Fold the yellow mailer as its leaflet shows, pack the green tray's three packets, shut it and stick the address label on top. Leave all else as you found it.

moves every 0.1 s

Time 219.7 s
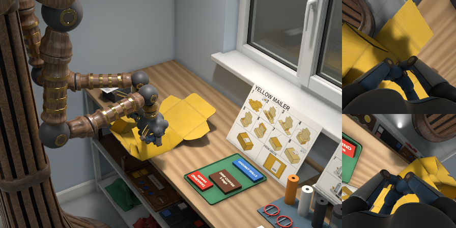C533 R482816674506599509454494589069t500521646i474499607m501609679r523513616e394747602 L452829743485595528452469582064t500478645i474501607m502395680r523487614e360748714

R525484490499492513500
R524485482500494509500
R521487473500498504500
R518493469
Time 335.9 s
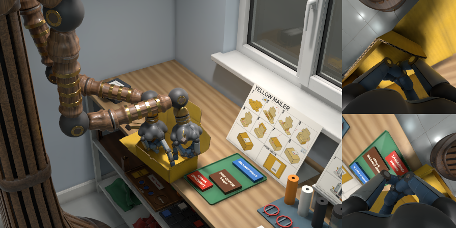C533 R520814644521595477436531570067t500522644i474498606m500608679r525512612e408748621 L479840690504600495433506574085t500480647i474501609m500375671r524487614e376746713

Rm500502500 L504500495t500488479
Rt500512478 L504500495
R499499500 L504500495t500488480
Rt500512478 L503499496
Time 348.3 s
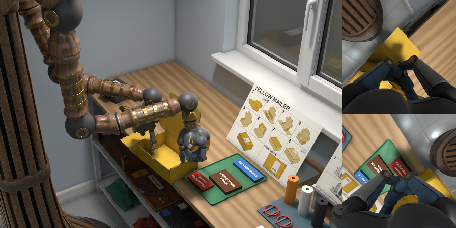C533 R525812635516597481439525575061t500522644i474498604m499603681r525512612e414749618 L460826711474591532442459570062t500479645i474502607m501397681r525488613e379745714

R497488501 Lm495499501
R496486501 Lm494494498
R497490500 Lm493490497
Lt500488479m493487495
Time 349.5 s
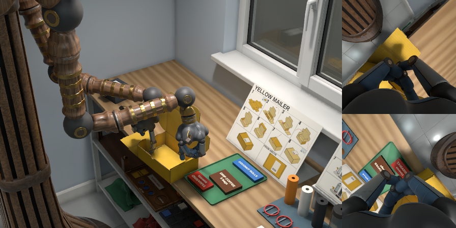C533 R524807635519596477440529575061t500522644i474498604m499603681r525512612e413749619 L460826711474591533443458571064t500479646i474502606m500396679r524488613e379745714

Lm496506503
Lm496506503
R496499502499500499500 L493510503m496506503
R491498507498500498500 L495503502509499507500
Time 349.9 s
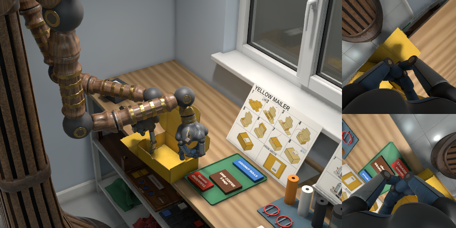C533 R524807635519595476441531574061t500522644i474498604m499603681r525512612e412749619 L460826711473591533443458570063t500479645i474502607m499396680r525488613e379745714

R487502510496500497500 L498495501507500505500m497505503
R486510511494500496500 L499486501504500503500m498504503
R489518509493500495500e484497508 L500475501498500499500m502495499
R492525506493500494500 L496468504492500494500m503491497
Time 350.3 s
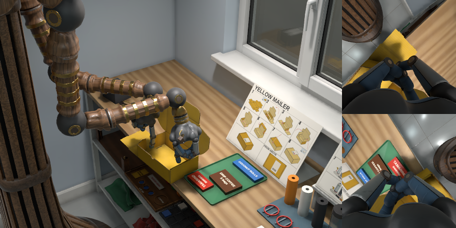C533 R520813639525591468443540571061t500523643i474498604m499603681r525512611e405748622 L460818712475592531443460572061t500479645i474502607m498398682r525488613e378746714

R495526503493500493500 L487470511488500490500m503491496
R495523503493499494500 L476479521486500489500
R497518502495499495500 L467495527487500489500
R498515502497500497500 L463514529488499490500m500499500
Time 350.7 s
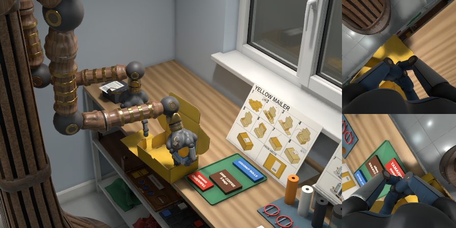C533 R518822640532586460446551567061t500522644i474498604m499603681r525512611e402748623 L450813720491599511438486577069t500479644i474502607m500390679r525488612e356749711

R499513500 L468531522490499492500
R500512499 L479541509494500494500
R500515498 L490540499496500496500
R500519497m499503499 L496532497498500497500
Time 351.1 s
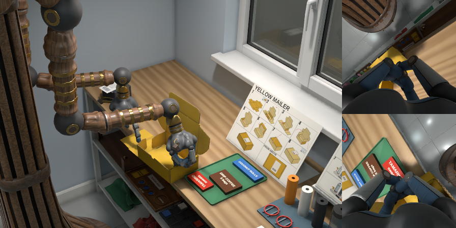C533 R518825641531588463445548568055t500522645i474498604m500597682r525512612e404748622 L442829723499600501437499578069t500479645i474502606m500390679r525488613e342748706

R500519496 L502521494499500498500
R500517495 L511510491
L518503489
L520501487t500488478
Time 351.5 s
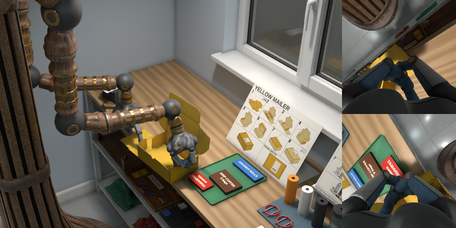C533 R518826641529590466443544569052t500523644i474498604m501594682r525512611e405748622 L447833720500600500437500578069t500479646i474502606m500390679r525488613e345748707

L518501486t500488478
L517500485
Ri501502508 L507499492
L493499505
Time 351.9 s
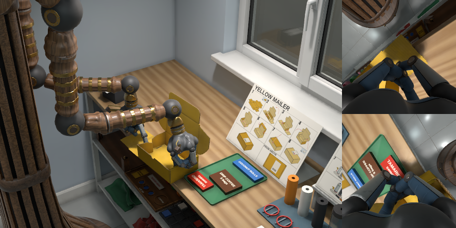C533 R518826641528590467443544569052t500523644i474498604m501594682r525512611e405748622 L452833716500600500437500578069t500479645i474502606m500391679r525488613e350749709

L477499512501497497500
L465498510505492491500e447495487
L456499507507488487500e430491491
Ri501502508 L454503503509487485500e425485499
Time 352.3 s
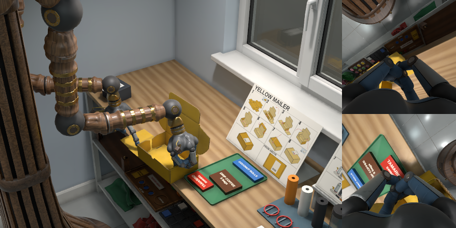C533 R518826641528590467443544569052t500523643i474498604m501594682r525512611e405748622 L439833720510599506429503571069t500479644i474502607m500391679r525488612e330747705

L454508500509486484500e427480501
L454513497509486482500t500488478
R500514495 L454521494510486480500t500488478
L458524491509488480500
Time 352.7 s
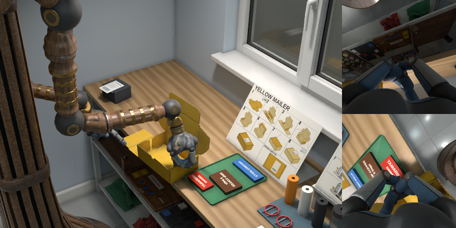C533 R518826641529590466443544569052t500523644i475498603m501594682r525512611e405748622 L417840720535590526417517553068t500479644i474502606m500391679r525488612e300736701

Ri500502508 L467520490507491483500
L479513491504494489500
L492506494
hold
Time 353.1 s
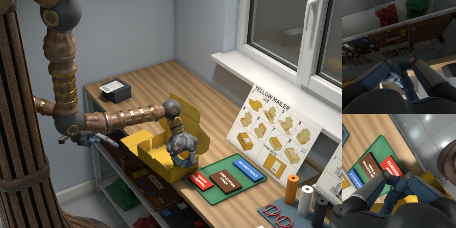C533 R518826641529590466443544570052t500523644i474498603m500594682r525512611e405748622 L409844717545583534416525548069t500479645i474502606m500391679r525488612e291730691

hold
hold
hold
Lt500488478
L503500499t500488478
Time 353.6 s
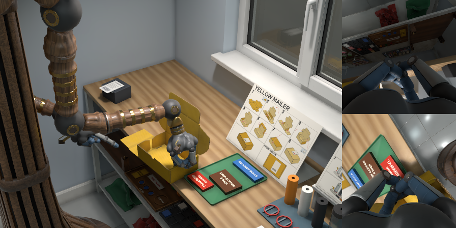C533 R518826641529590466443544570052t500523644i474498603m501594682r525512611e405748622 L409844717544583534416525548069t500479645i474502606m500391679r525488612e291730691

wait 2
Lt500488478
Lt500488478
L502501500t500488478
L503509504501500498500
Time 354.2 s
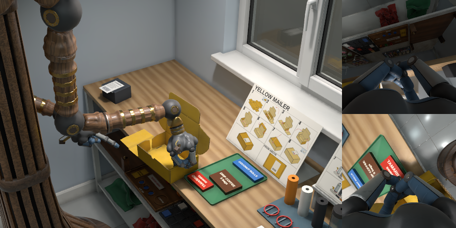C533 R518826641529590466443544570052t500523644i474498603m501594682r525512611e405748622 L410845717545583534416526548068t500479644i474502606m500391679r525488612e292730691

L503520509502500497500
L503525512503500497500t500488478
L504525513503500497500t500488478
L508519512502500498500t500488478
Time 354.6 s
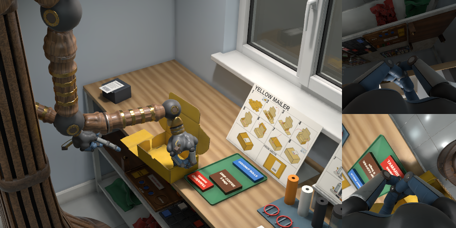C533 R518826641529590466443544570052t500523644i474498603m501594682r525512611e405748622 L411854722548579537417527549069t500479645i474502606m500391679r525488612e297733689

L514512511
L516509511
L517507512t500488478
L512493510t500488478
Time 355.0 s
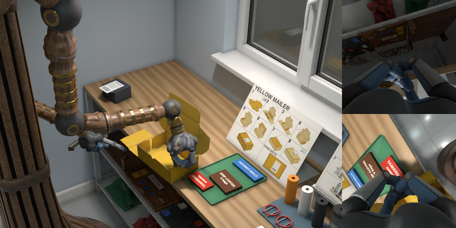C533 R518826641529590466443544570052t500523644i474498603m501594682r525512611e405748622 L418858728549579538418528550069t500479645i474502606m500391679r525488612e304737691

L505476507t500488478
L501464503
L502458499
L506457495t500488478m499499499
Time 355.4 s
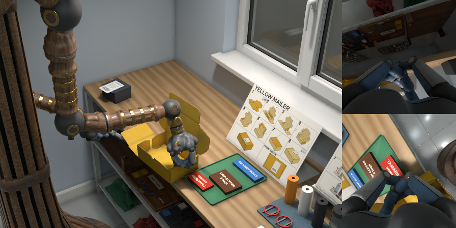C533 R518826641529590466443544570052t500523643i475498603m501594682r525512611e405748622 L418845729549579537418527550068t500479645i474502606m501391679r525488612e297734694

L510458491t500488478
L514461485t500488478m498498498
L518464480m497496498
L521468476t500488478m497495498
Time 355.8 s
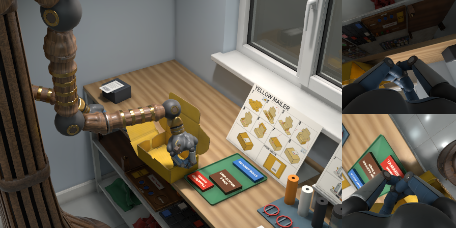C533 R518826641529590466443544570051t500523643i475498603m501594682r525512611e405748622 L424825722549579537418527550068t500479645i474502606m499390678r525488612e294732693

L523472473m498497500
L526478470t500488478m500500501
L528485468t500488478m502502502
L529490467499501501500m505500501
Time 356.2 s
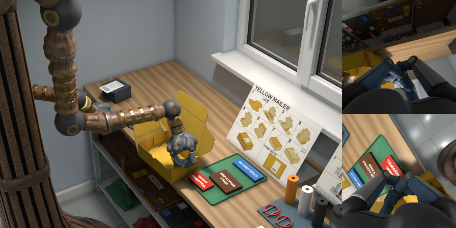C533 R518826641529590466444544570048t500523644i474498603m500591683r525512611e405748622 L435816710549579537418528549059t500479644i474502606m496399683r525488612e299734690

L532492469499503504500m509490496
L533496476498505510500t500488478m511486494
L534499484496509515500t500488478m510488495
Rt500512476 L536502494493512519500t500488478m505485495
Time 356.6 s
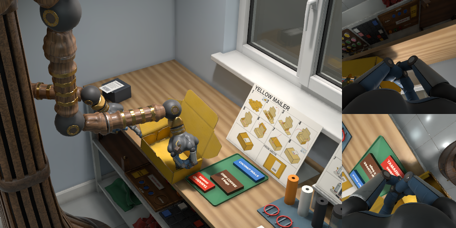C533 R519825640530589465445545570043t500522644i474498602m499585684r525512611e405748622 L446815701540587529419518556050t500479645i474502606m506408684r525488612e314741693

Rt500511474 L537506502491513523500m497484495
L536511505490514524500t500488478m493484496
L537516507489515524500m489484497
L534519508489515521500t500488478m489483497
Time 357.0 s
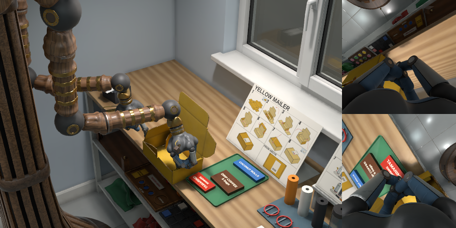C533 R519826640531588463445548569039t500522642i474498602m497581685r526512610e405748622 L458820706514599509430503571025t500479645i474502606m494434687r525488612e342748704

L528518507491512517500t500488478m494483498
Rt500512476 L519513504493508512500m504483499
L509508500497504507500t500488478m511483500
Lm511483500
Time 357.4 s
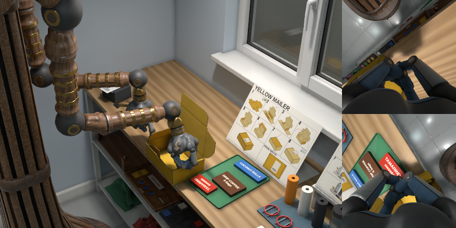C533 R519826640531588463445548569038t500522642i474498603m497579685r526512610e405748622 L464822708502600499437503578017t500478645i474502606m497442687r525488612e359749712

Lt500488478m511483500
Lt500488478m511484500
Lm510483499
Lt500488478m506483500
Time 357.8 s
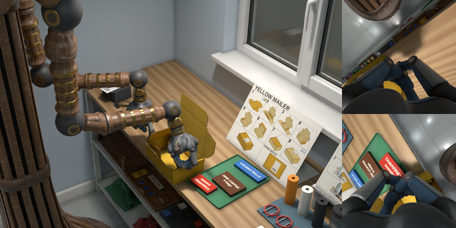C533 R519826640531588463445548569038t500522642i474498603m497579685r526512610e405748622 L464823708502600498436502577015t500478644i474502606m505444687r525488612e359749712

Lm500483500
Lm494484500
Lt500488483m489484501
L499505502502503502500m489484500
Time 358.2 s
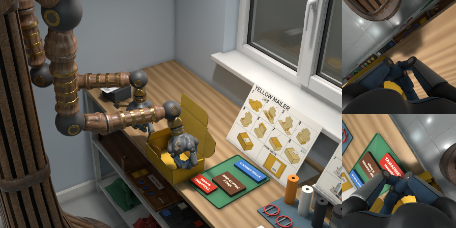C533 R519826640531588463446548569038t500522642i474498602m497579685r526512610e405748622 L464823708501600498438502578013t500478644i474502607m502445686r525488612e359749712

L497505511502505502500m489484500
L495504518502506501500t500488482m490484500
L494501521502506501500m496484499
L494499521500506500500m505484499
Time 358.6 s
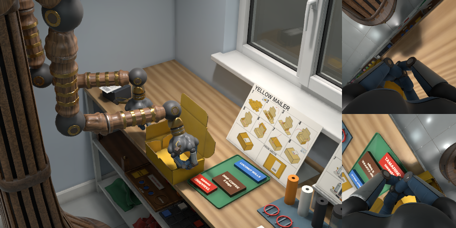C533 R520826640530588464445547569037t500522642i474498602m497579685r526512610e405748622 L462824716501600499445501584030t500477644i474501607m492427686r525488613e358749711

L495496518496505498500t500489485m511484499
L499495511492503495500m511484498
L506494504488501493500m511484497
L511495498485500491500t500489483m508484496
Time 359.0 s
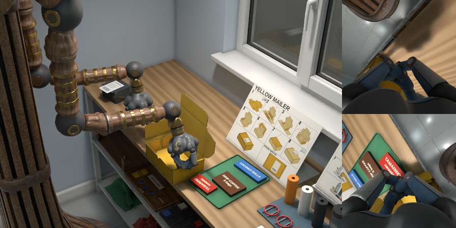C533 R519826640531588464445547569037t500522642i474498602m497579685r526512610e405748622 L463821719509598485450518584048t500477647i474501607m506410685r524488613e355749711

L514496495483500490500t500489481m503484496
L515500493481500489500t500489479m495484496
L516502492479500487500t500488477m489484495
L515503493480499488500t500488475m489484495
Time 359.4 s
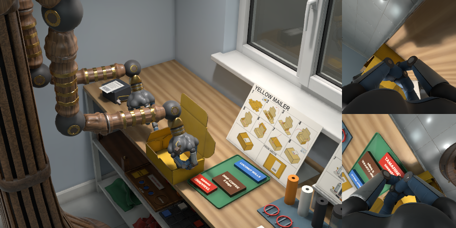C533 R520826640530588464445547569037t500522642i474498603m497579685r526512610e405748622 L470821715525587457456550575064t500478645i474502606m501395681r525488613e355749712

L513502494484499490500i501498507m490485494
L508501496491500494500m492487493
L503500498497500498500m497491495
Lt500488477m504498498
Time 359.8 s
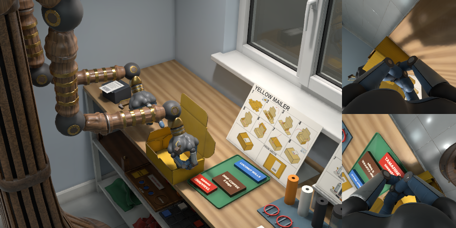C533 R519826640531588464445547569037t500522642i474498603m497579685r526512610e405748622 L474821714531579447460561568076t500478645i474502605m492382675r525488612e356749714

Lt500488477m510506502
L499500500500500500500i500498507
Li500498507
hold
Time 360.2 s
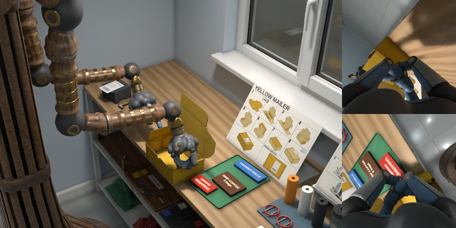C533 R519826640531588464445547569037t500522642i474498602m497579685r526512610e405748622 L474821714532579447460562568072t500478644i474502605m501386676r525488612e356749714

hold
L500501499503500502500m501502501
L500501498508500504500
L501498496512500507500
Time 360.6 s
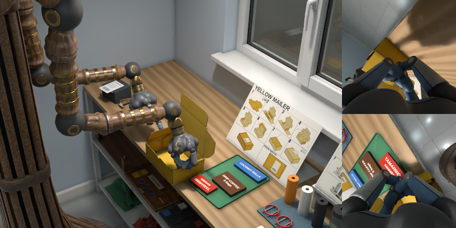C533 R519826640530588464445547569037t500522643i474498602m497579685r526512610e405748622 L474821714529583453457555571075t500478644i474502605m501383675r525488612e356749713

L502495493515500509500
L503493494515500509500
L503494495514500508500
L501496497510500505500
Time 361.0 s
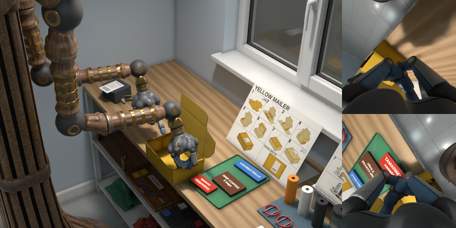C533 R519826640530588464445547569037t500522642i474498602m497579685r526512610e405748622 L475819712519594470451535580076t500478644i474502605m502382675r525488612e359749714

L500499498
hold
hold
L500500499506501504500
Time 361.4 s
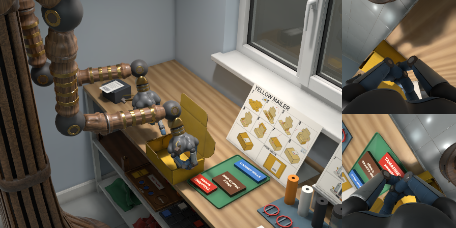C533 R519826640530588464445547569037t500522642i474498603m497579685r526512610e405748622 L475818712517595473451533581076t500478644i474502604m502382675r525488612e360749714

L500499499511501508500
L501500497515500509500
L502502496516500509500
L502506496514500508500
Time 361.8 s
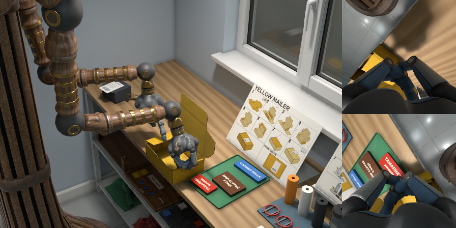C533 R519826640530588464445547569037t500522642i474498603m497579685r526512610e405748622 L475818712507599490449512585075t500478645i474502604m502383675r525488612e367748716

L501510497511500506500
L500515499506500504500
L499516500
L498512501
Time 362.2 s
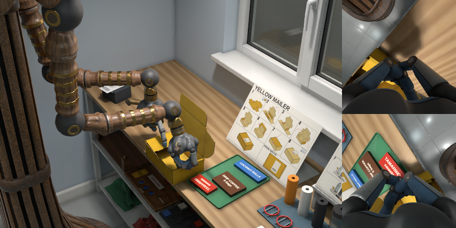C533 R519826640530588464445547569037t500522642i474498602m497579685r526512610e405748622 L475824711501600499448501586074t500478644i474502604m502384675r525488612e371747717

L498506501
hold
hold
R497512499 L500506498506500503500
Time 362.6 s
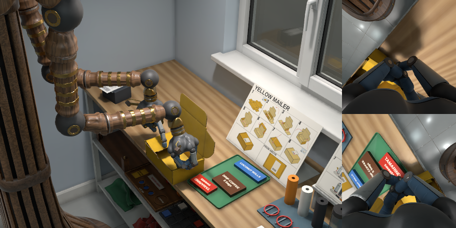C533 R519826640530588464445547569037t500522643i474498602m497579685r526512610e405748622 L475825712501600499448501586074t500478644i474502604m503384675r525488612e371747717

R500512498 L500511497510500506500
R502512497 L499511499512500508500
R503512495 L498508502513500508500
R504511494 L498505503513500508500e524493505
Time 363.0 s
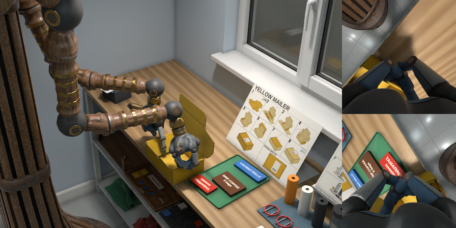C533 R521826640530589465444546569040t500522642i474498602m500582684r526512610e407748621 L474829712490598516449481584072t500478644i474502604m502386676r525488612e379745718

R504511493 L498502503512500507500
R502512494i501502508 L497498506509500505500
L495496507506500504500
L494495509505500503500
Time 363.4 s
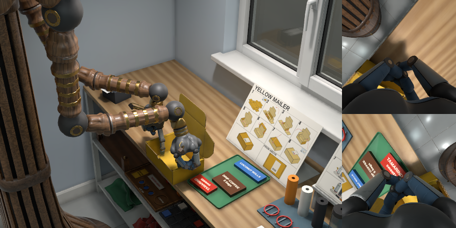C533 R522826639529589465443545569044t500523642i475498602m502586683r526512610e408748621 L473828715484595527451468581076t500478645i474502604m502382675r525488612e385743719

L494495509505500503500
L494496510504500503500
L494496510503500502500
R499512496 L494497510503500502500
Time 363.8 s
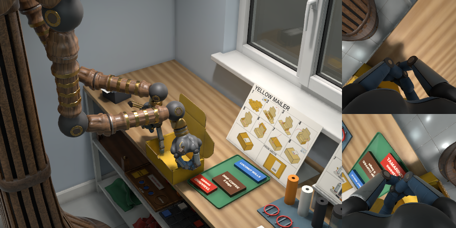C533 R522826639529589466443545569045t500523641i475498602m502587683r526512610e408748621 L471826718481593532452462579090t500478645i474502604m502368667r525488612e384743719

L493497511504500503500
L493497512504500503500
L493497512504500502500
L493497511504500502500
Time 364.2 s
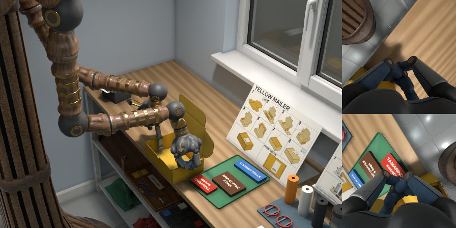C533 R522826639529590466443545569048t500523642i475498602m501590683r526512610e408748621 L469825722479591537453457577092t500478644i474502604m502366666r525488612e384744719

L493497511503500503500
L495499509502500502500
hold
L497500505
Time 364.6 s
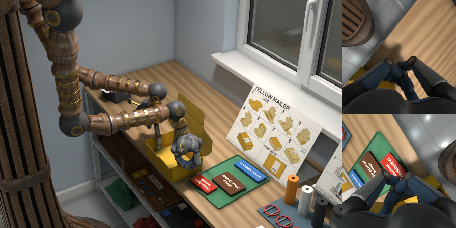C533 R522826639528590467443543570053t500523642i475498601m499595682r526512610e408748621 L467824724477590538454455577091t500478644i474502604m502367666r525488612e384744720

hold
hold
hold
hold
hold
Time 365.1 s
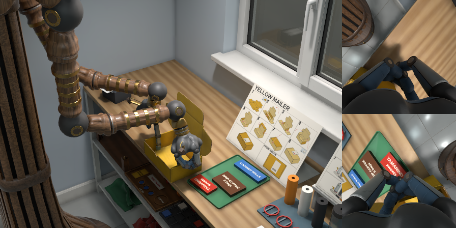C533 R522826639528590467443543570054t500523642i475498601m499596681r526512610e408748621 L467824724477589538454455577088t500478644i474502604m502370668r525488612e383744720

hold
Ri501502508
Ri500502508
hold
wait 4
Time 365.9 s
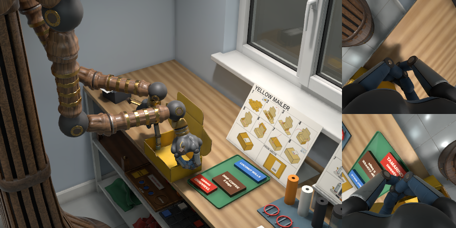C533 R522826639528590467443543570054t500523642i475498602m499597681r526512609e408748621 L467824724477589538454455577087t500478644i474502604m502371669r525488611e383744720

hold
hold
hold
hold
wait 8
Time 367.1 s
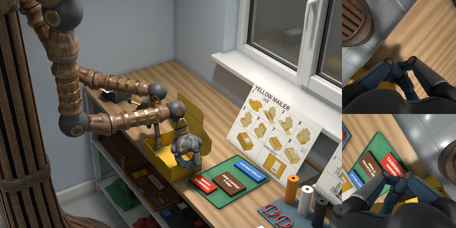C533 R522826639528590467443543570054t500523642i475498601m499597681r526512609e408748621 L467824724477589538454455576087t500478643i474502604m502371669r525488611e384744720

L497498504503500502500
L495496506505500503500
L495498507505500503500
L496501507504499503500
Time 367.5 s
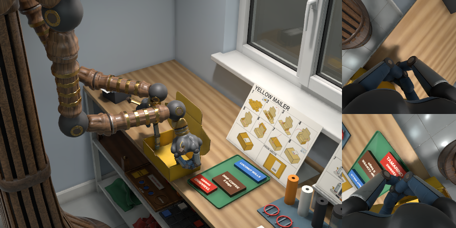C533 R522826639528590468443543570060t500523642i475498601m500602680r526512609e408748621 L466823726475587542455451574089t500478643i474502604m502369668r525488611e384743720

L497505506
L497509504
L497511503
L497511503
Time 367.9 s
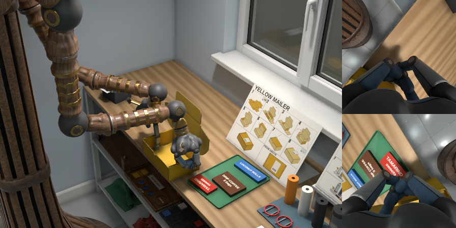C533 R522826639528591468443542570062t500523641i475498601m500604679r526511609e408748621 L466824726476588541454453575087t500478644i474502604m504371669r525488611e384743720

L496511503i501498508
hold
L496508502506500504500i500498507
hold
